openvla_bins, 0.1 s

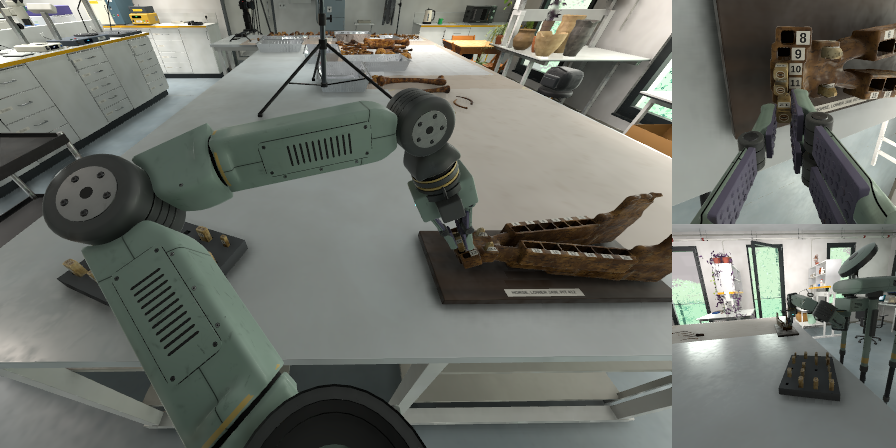R 225 26 457, 50 63 59, 86 -38 -34, 11. Base. Head -1 43. Camera 451, 0 -73 -68

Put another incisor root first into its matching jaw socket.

130 131 131 128 128 128 16 128 128 128 128 128
